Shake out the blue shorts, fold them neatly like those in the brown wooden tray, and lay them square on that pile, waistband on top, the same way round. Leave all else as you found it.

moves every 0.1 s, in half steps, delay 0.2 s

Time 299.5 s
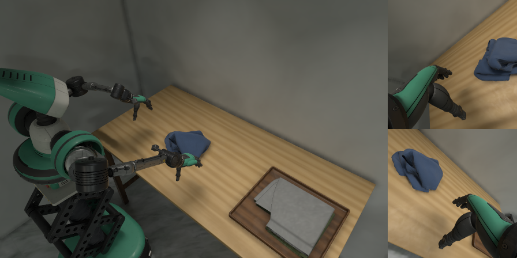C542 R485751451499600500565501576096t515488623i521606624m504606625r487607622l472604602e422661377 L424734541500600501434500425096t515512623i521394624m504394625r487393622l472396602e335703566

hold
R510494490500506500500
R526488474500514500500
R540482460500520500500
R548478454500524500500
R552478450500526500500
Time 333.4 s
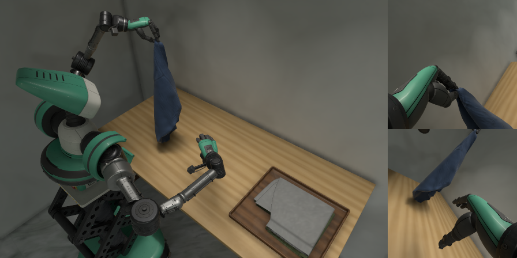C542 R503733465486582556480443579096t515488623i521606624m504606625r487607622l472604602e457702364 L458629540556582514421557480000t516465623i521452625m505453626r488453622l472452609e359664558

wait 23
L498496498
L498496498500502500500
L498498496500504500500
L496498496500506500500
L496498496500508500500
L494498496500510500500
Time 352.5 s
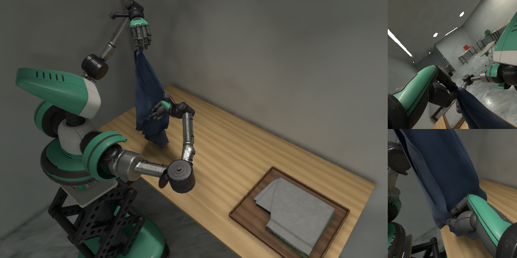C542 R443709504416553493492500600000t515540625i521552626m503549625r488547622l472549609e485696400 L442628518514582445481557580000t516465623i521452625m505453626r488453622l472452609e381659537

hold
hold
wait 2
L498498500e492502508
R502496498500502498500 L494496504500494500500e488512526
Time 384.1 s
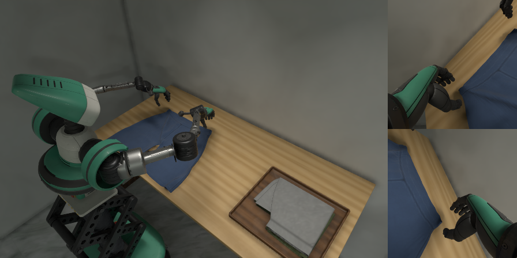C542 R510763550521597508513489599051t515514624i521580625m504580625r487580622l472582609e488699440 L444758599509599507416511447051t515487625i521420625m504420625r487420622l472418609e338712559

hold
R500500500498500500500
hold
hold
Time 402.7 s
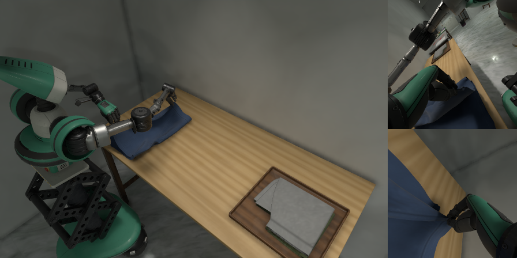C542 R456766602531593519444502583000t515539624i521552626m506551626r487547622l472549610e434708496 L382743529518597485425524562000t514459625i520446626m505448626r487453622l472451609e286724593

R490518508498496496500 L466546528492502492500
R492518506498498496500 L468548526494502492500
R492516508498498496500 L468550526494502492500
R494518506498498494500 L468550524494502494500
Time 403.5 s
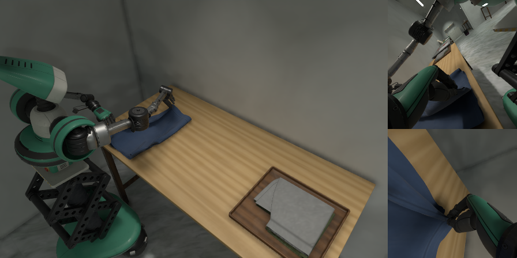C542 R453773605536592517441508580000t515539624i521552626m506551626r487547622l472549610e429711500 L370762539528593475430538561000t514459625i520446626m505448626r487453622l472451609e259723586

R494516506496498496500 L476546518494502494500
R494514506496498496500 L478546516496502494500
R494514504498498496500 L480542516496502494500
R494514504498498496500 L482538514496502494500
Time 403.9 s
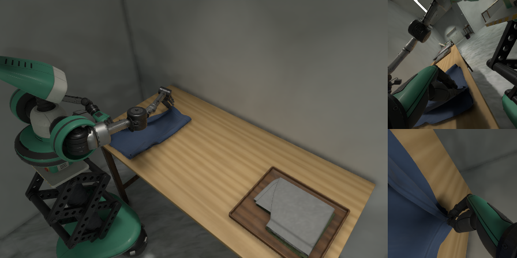C542 R452777606538591516439512579000t515539624i521552626m506551626r487547622l472549610e426712503 L365772543532590471433543560000t514459625i520446626m505448626r487453622l472451609e254723582

R498508502 L488524508
hold
hold
hold
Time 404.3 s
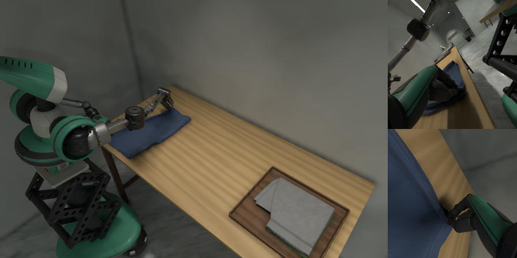C542 R451779607540590515439514578000t515539624i521552626m506551626r487547622l472549610e423713506 L361779546535588468435547560000t514459625i520446626m505448626r487453622l472451609e251725580

hold
R500500500
R502502498 L500498498
hold
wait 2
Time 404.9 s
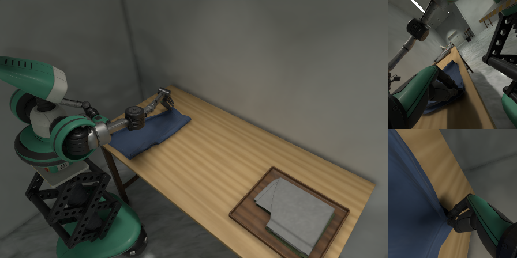C542 R451779607540590515439514578000t515539624i521552626m506551626r487547622l472549610e423713505 L361779546535588468435547560000t514459625i520446626m505448626r487453622l472451609e251724580

R500498500502500500500 L502498498502500502500e504494506
R500498500502500502500t504527487i499486494m498496497r500506501l498505501 L502498498504500504500t504472486i499515493m499504496r499494501l498495501
R500498500t501500498i500508500m498512500r499518502l497518502 L502496498504500506500t502500498i501491501m499488500r499479502l497482502
R498496500502502502500t500475501i499523500m498524501r499530501l500531500 L502494496504500506500t501524500i501475500m499477501r500470501l500469500
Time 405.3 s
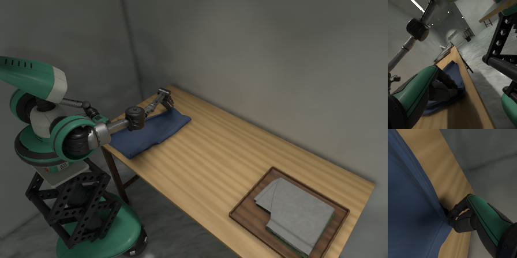C542 R451779607540590516439514578000t515539624i521552626m506552626r487547622l472550610e424713505 L362779546534589469435546560000t514459625i520446626m505448626r487452622l472451610e252724580

R496494502t500467501i499526499m500528500r500529500l501526499 L502492498506500506500t502530501i501473499m500473501r501473499l501474499
R498494502i499519498r501517498l502515498 L502492498506500506500t500530500m500482499r501485498l502484499
R498494502502500502500t500489499i500511499m500510499r501508498l502508499 L502490500506500506500t500514499m500490499r501492499l502492499
R496494502502502502500r501503499 L500488498504498506500
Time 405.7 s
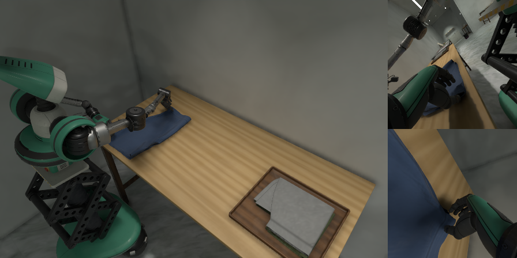C542 R451779607539591516439512578046t515516625i521576626m504577626r486579623l471580610e424713504 L362778545530591472433541562043t515480625i521421626m504423626r487421622l471420610e253723581

R496490504502506504500t500501500m500501500 L500484500506496506500l501498499
R494484506502508504500 L498480504508494508500
R492476506504510506500 L498474510508492510500
R490474506504510506500 L496472514508492510500
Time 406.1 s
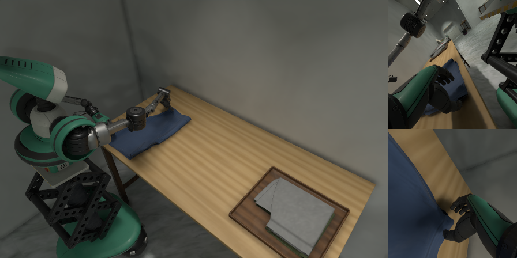C542 R450777608537591516442510581057t515511624i521583625m504583625r488583622l472585610e425713504 L362775546526594477429535562058t515490624i521417625m504417625r488416622l472415609e253721583

R494472506502510506500 L498472514508492510500
R496472504502510506500e508478498 L498474514508490510500
R496472502502514506500 L500478516506482508500
R500474498502518508500 L502480518502474506500
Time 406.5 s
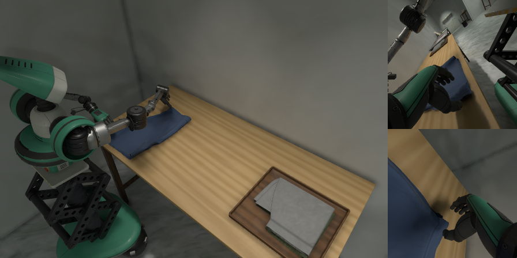C542 R449772609535592516447506585057t515511624i521583625m504583625r488583622l472585610e427710503 L361770549520597484423526559058t515490624i521417625m504417625r488416622l472415609e252717584

R500476496502520508500 L504482518500470504500
R502476492504520508500 L506484522500468504500
R500476490504518508500 L508484524502468504500
R502476486504518510500 L510484526502468504500
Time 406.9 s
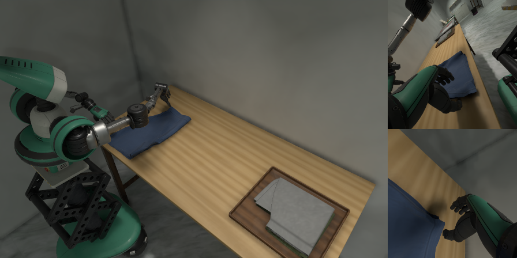C542 R449767609532594513457502590057t515511624i521583625m504583625r488583622l472585610e429707501 L362767552520597488414523546058t515490624i521417625m504417625r488416622l472415609e251714583

R502476484502520510500 L512484528502468504500
R502478482502520508500 L514486530500466504500
R502476480502520508500 L516488532500466504500
R502478476502520510500 L520488534500468502500
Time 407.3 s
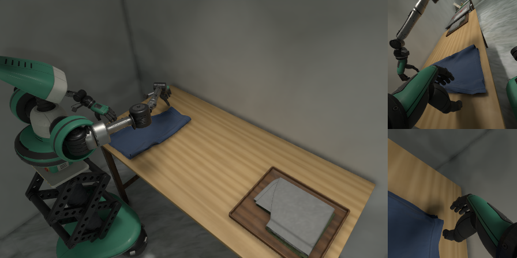C542 R449763606528595511470498595057t515511624i521583625m504583625r488583622l472585610e433703497 L364764558519598494405520525058t515490624i521417625m504417625r488416622l472415609e250713583

R504476474504520510500 L522490536502468504500
R506478472504520508500 L522490538502468504500
R508478470502518508500 L524492540502466504500
R508478468502518510500e518474466 L526492542500468504500e530518514
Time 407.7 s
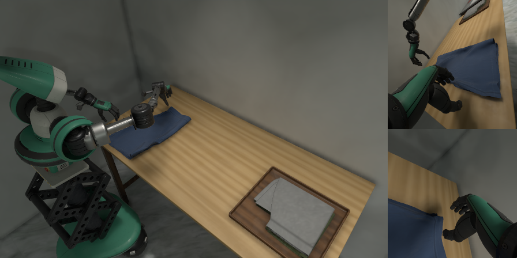C542 R449759601524597510483494598057t515511624i521583625m504583625r488583622l472585610e437699491 L368762565517599498402517503058t515490624i521417625m504417625r488416622l472415609e252715584

R508478464502520510500 L528494542500468504500e536520514
R508480464502520508500 L528496542502470504500
R506486476 L520498526502480502500
R502496490500504502500
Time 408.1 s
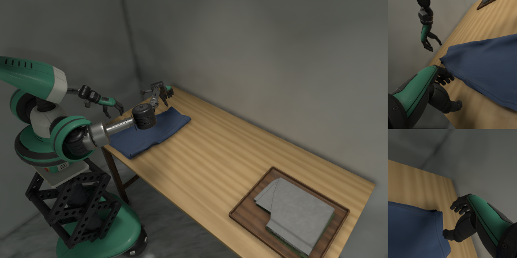C542 R451754593518598509499491600057t515511624i521583625m504583625r488583622l472585610e442692482 L374761575514599502403514478058t515490624i521417625m504417625r488416622l472415609e260720587

hold
L498500500
hold
hold
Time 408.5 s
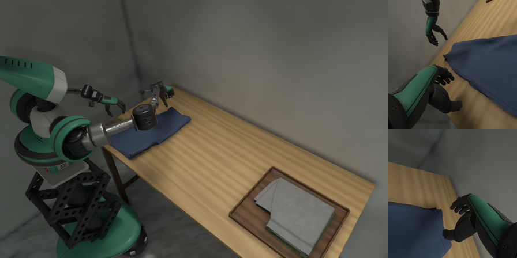C542 R451753592518598509501491600057t515511624i521583625m504583625r488583622l472585610e442692481 L375761576514599503404514475058t515490624i521417625m504417625r488416622l472415609e262721587

B499499500
B491496500
B477490500
B462484500
B452480500
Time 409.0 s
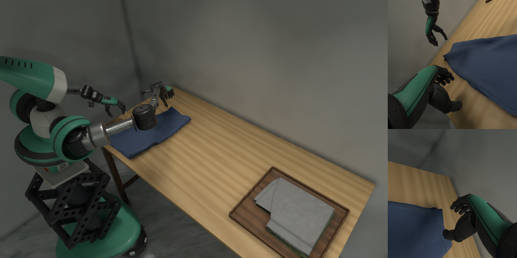C542 R451754591518598508501492600057t515511624i521583625m504583625r488583622l472585610e442692480 L375761575513599503404514475058t515490624i521417625m504417625r488416622l472415609e261721586

B450479500
B455481500
B467486500
B483493500
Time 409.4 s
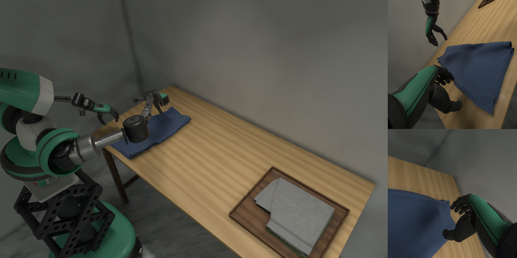C542 R443752568518598509501491600057t515511624i521583625m504583625r488583622l472585610e435692457 L367760552514599504404514475058t515490624i521417625m504417625r488416622l472415609e254721564

hold
hold
hold
hold
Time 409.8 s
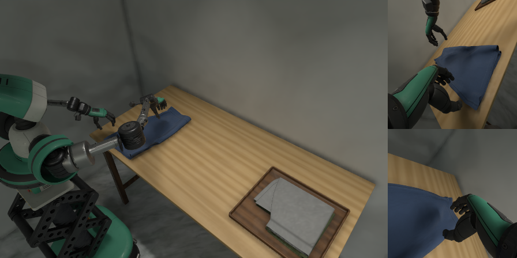C542 R442754565518598508501491600057t515511624i521583625m504583625r488583622l472585610e433692453 L366761549514599503404514475058t515490624i521417625m504417625r488416622l472415609e252721559

hold
hold
R500500500
hold
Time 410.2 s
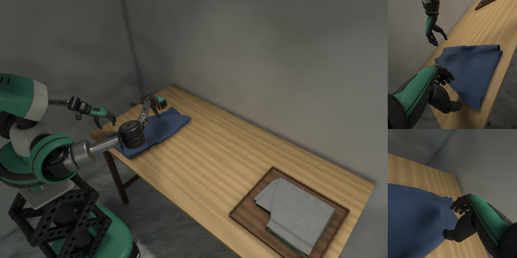C542 R442753564518598509501491600057t515511624i521583625m504583625r488583622l472585610e433692453 L366760548514599503404514475058t515490624i521417625m504417625r488416622l472415609e252721559

hold
hold
R478500472500504502500t500502500i500499500r500498500l500498500 L500498498500496500500t500498500r500502500l500502500
R456502446502508504500t501506500i500497500m500498500 L500500498500492500500t500493500i500503500m500502500
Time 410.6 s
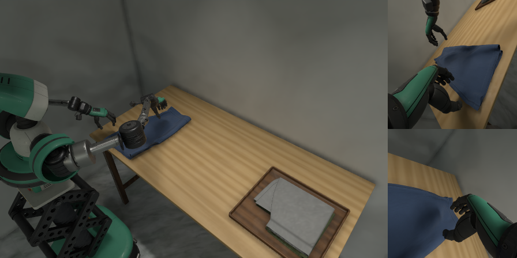C542 R442753564518598508501491600057t515511624i521583625m504583625r488583622l472585610e433692453 L366761548514599503404514475058t515490624i521417625m504417625r488416622l472415609e252721559

R444506432502510506500t500502500i500498500l500500499 L500502496500490500500t500498500i500502500
R446506434502512506500t500504500i500498500l500500499 L500502494500492500500t500496500i500502500
R448510436500512506500t500498500i499500500e512494452 L498502494500492500500t500502500m500501500
R450512440500510506500e510496454 L498504496500490500500
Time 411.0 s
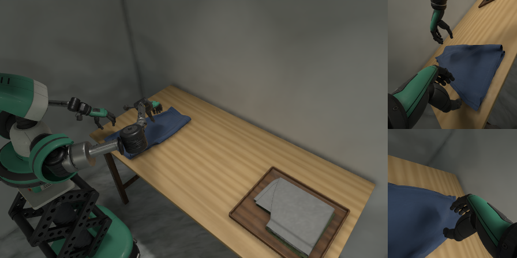C542 R432754553515598509508490599051t515515625i521580625m504581625r488581622l472584609e437691442 L366761548513599504406514470052t515486624i521419625m504418625r488418622l472417609e253722559

R452514440500510506500i500501500e508500458 L498504496502490500500
R454514442500510506500 L498506494502490500500
R456514444502510506500 L498506494500492500500
R456516444500510508500 L496508492500492500500
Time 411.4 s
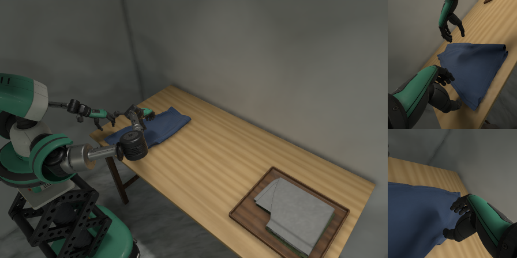C542 R424756542513599509515490598053t515513624i521581625m504581625r488581622l472584609e438690435 L366762547513599505408514465053t515487624i521419625m504419625r488418622l472417609e254723559

R458518446500510506500 L496508494500490500500
R460516448500510506500 L496508492500490500500
R460518450502512506500 L498510492500490500500
R462518452502512506500e500510478 L496510492500490502500
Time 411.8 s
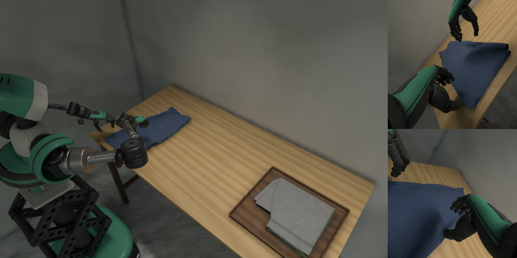C542 R415760531509599509522489597053t515513624i521581625m504581625r488581622l472584609e439693428 L365763546513599506410514458053t515487624i521419625m504419625r488418622l472417609e254725559

R462522452502510506500 L496512492500490500500
R462522450500510504500 L494514490502490500500
R462526450500510502500 L492518488502490500500
R464526452502512502500 L492522488502488498500
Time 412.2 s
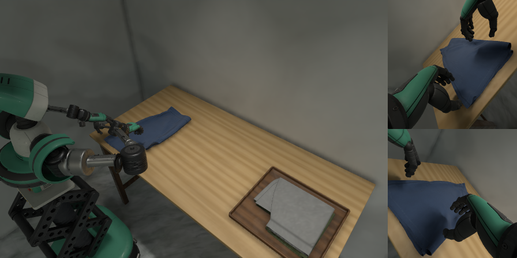C542 R407764521506599510530489595053t515513624i521581625m504581625r488581622l472584609e439696422 L364766545513599507413514452053t515487624i521419625m504419625r488418622l472417609e256728558

R470530462502512504500 L494526490500488498500
R478532472502510502500 L494528490500490498500
R486538484502508500500 L496530494500494500500
R494542490504506500500e498520508 L498536498
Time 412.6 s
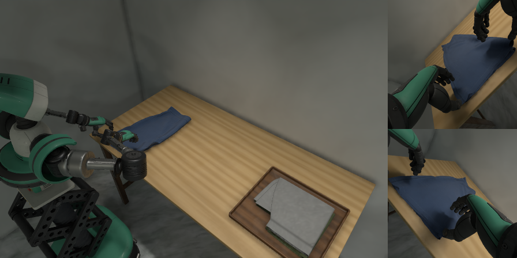C542 R400770512505599511539488591053t515513624i521581625m504581625r488581622l472584609e439702419 L363771542513599508418516445053t515487624i521419625m504419625r488418622l472417609e256732556

R498544494504506498500 L500538500
R498540498504504498500 L500538498
R498534500 L498532498
R500526500 L498526498
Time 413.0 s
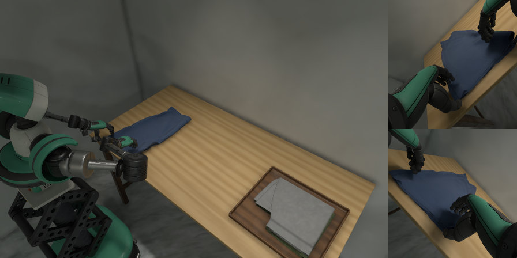C542 R399777511506599513542485590053t515513624i521581625m504581625r488581622l472584609e439705420 L362777542513599509418515444053t515487624i521419625m504419625r488418622l472417609e255734555

R500520498 L500518502
R500514498 L500514500
R500508500
hold
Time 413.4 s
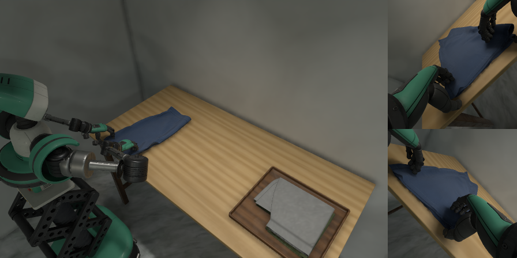C542 R399783511507599514542485589053t515513624i521581625m504581625r488581622l472584609e439709421 L362783542513599509418515444053t515487624i521419625m504419625r488418622l472417609e255735553

L500500500
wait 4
L498500502
hold
hold
Lt499500500
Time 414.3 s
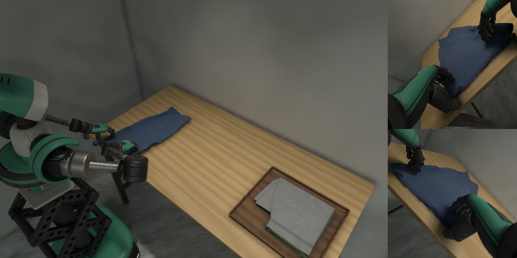C542 R399783511507599514542485589053t515513624i521581625m504581625r488581622l472584609e439709421 L362783542513599509418515444053t515487624i521419625m504419625r488418622l472417609e255736553

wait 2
R500500500 L500502500
R500502500 L500504500
R500506500
R500506502 L500506500
R500506502
R500506502
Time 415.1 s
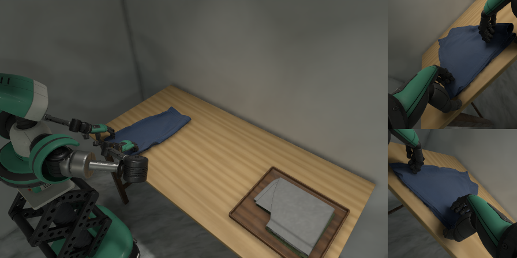C542 R399784511507599514542485589053t515513624i521581625m504581625r488581622l472584609e439709421 L362783542513599508418515444053t515487624i521419625m504419625r488418622l472417609e255736553

Lt500501501
hold
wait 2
L500506502
Lt501502500
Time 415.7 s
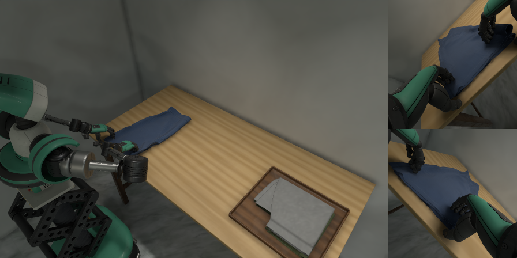C542 R399784511506599513542485589053t515513624i521581625m504581625r488581622l472584609e439710422 L362783542513599508418515444053t515487625i521419625m504419625r488418622l472417609e255736553

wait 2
R502504502t501505500i500495500m500495500r500495500l500493500 L502506502t500496500i500505500m500505500r500505500l500505500
R504504504 L504506504
R504504506t500505500i500495500m500495500r500495500l500493500 Li500505500m500505500r500505500l500505500
R504504506t500505500i500495500m500495500r500495500l500494500 L506506506t501495500i500505500m500505500r500505500l500505500
R504504506i500495500m500495500r500495500l500494500 L506504506i500505500m500505500r500505500l500505500
R504504506t500505500i500495500m500495500r500495500l500494500 L506504506t501495500i500505500m500505500r500505500l500505500
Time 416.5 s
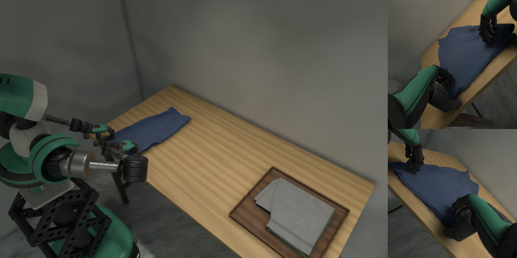C542 R399784511506599513542485589046t515515624i521576625m504576625r488577622l472577609e439710422 L363783542512599508418515444047t514486625i521424625m504424625r488423622l472422609e255736553

R504506508t500505500i500495500m500495500r500495500l500495500 L506504506t501495500i500505500m500505500r500506500l500505500
R504504508t500505500i500495500m500495500r500495500l500495500 L506504506t500494500i500505500m500505500r500506500l500505500
R504504506t500505500i500495500m500495500r500495500l500495500 L506504506t500494500i500505500m500505500r500506500l500505500
R504504506t500506500i500495500m500495500r500495500l500495500 L506504506t500493500i500506500m500506500r500506500l500505500
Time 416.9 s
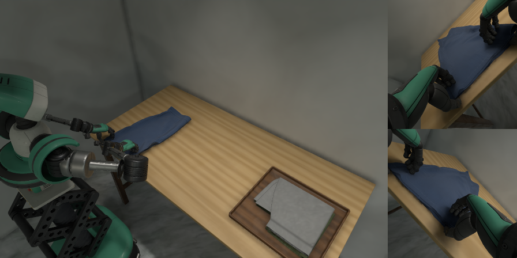C542 R399784513506599514542485589037t515518624i521570625m504570625r488571622l472569609e439710423 L363783543512599508418515444039t515484625i521430626m504430625r488430622l472428609e256736553

R504504506t500506500i500495500m500495500r500495500l500496500 L506504506t500493500i500506500m500506500r500506500l500505500
R504504506t500506500i500495500m500495500r500495500l500496500 L506504506t500493500i500506500m500506500r500506500l500505500
R504504506t500506500i500495500m500494500r500495500l500496500 L506504506t500492500i500506500m500506500r500506500l500505500
R504506506t500507500i500494500m500494500r500495500l500496500 L506504506t500492500i500506500m500506500r500506500l500505500
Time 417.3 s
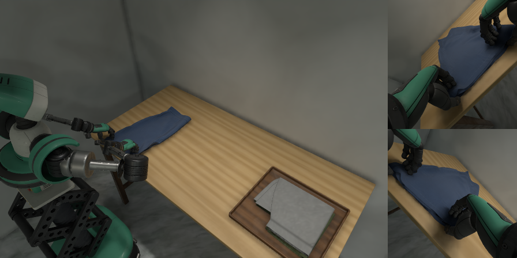C542 R400785514506599514542485589026t515523625i521564625m504564626r488565622l472563609e439710424 L364783543513599508418515444027t515479625i521437626m504437626r488437622l472435609e257737554

R504504506t500507500i500494500m500494500r500494500l500496500 L506504506t500492499i500506499m500506499r500506500l501506500
R504504506t501507500i500494500m500494500r500494500l500496500 L506504504t500491499i500507499m500507499r500506499l501506500
R506504508t501508499i500494499m500494499r500494500l501496500 L506504504t500492499i500506500m500507499r500506499l500506500
R504504506t500508499i500493499m500493499r500494500l501496500 L506504506t500493499r500505500l500505500
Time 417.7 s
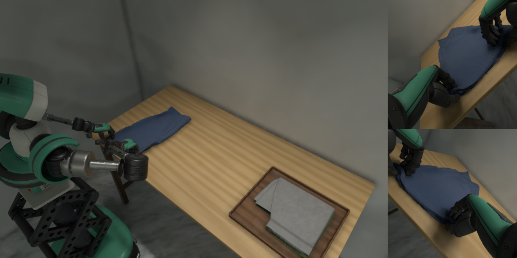C542 R400785515506599514542485589014t514528625i521557626m504558626r488559622l472558609e439710424 L365784544513599508418515444013t515472625i521444626m504443626r488445622l472441609e257737554

R504504504t500507499i500494499m500494499r500494499l500496500 L504504504t500493499i500506498r500504500l500505500
Rt500503499i500494499m500494499r500494499l500496500 Lt500489497r500503500l500504500
Rt500511497m500496498l500496500 Lt502475491i499512495m501507497
Rt502526491i498488495m501493496r500497500 Lt504464483i498519491m501510494
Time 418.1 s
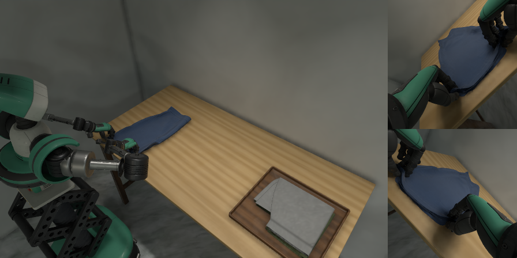C542 R401785516507599514542484589005t515532625i521551626m504552626r488551622l472552609e439710425 L367783545513599509418516444004t515468625i521450625m504447626r488452622l472449610e258737554

Rt504538483i498482491m501490494 Lt504463481i497521490m501511494
Rt504540481i498480490m501489494
hold
R502506498500502500500 Lt504463482i497522490m501511495
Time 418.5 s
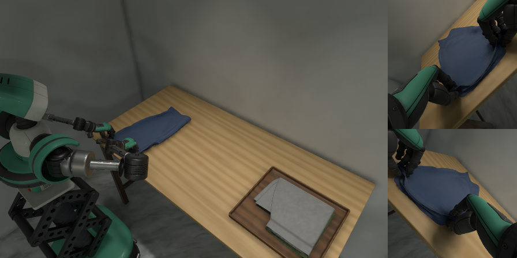C542 R401785516507599514542484589001t515535625i520552626m504551626r487548622l472549609e439710425 L367783545513599509418516444001t516465624i521449626m504448625r488453622l472451609e258737554

R502504500i498478490m500488494 L500502502
R502496500t504538481 L500496504500498502500i497522489m501512494
R504486502498500500500i498477489 L502488506t504461481i497522489m500512494
R508478502t504538480m503489494 L506480508
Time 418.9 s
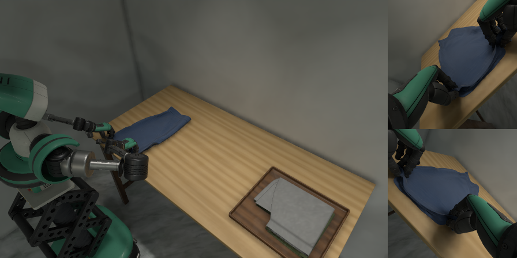C542 R401784516507599514543484589000t516536625i522552626m502550625r487548622l472549609e439710425 L367783545513599509419515444001t516465625i522450626m506449626r488453622l472451609e258737554

R508474504498500502500i497476488 L506474508
R508472506 L506470508498500502500
R510468510498502500500 L508468512
R512466512498502500500 L512468514498500502500
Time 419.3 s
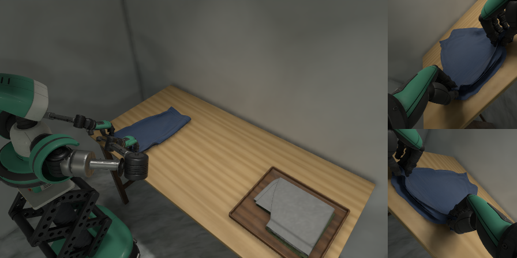C542 R402780517506599513543486589000t516537625i521552626m502549625r488547622l472549609e439707424 L368779547512599508419514444000t515465625i521449626m502450625r488453622l472451609e260736555

R514466514498500500500 L512466516
R518464516498500502500e502472502 L514464520500500502500
R520462520 L518462524500500502500
R524458524498500500500 L520460528498498504500
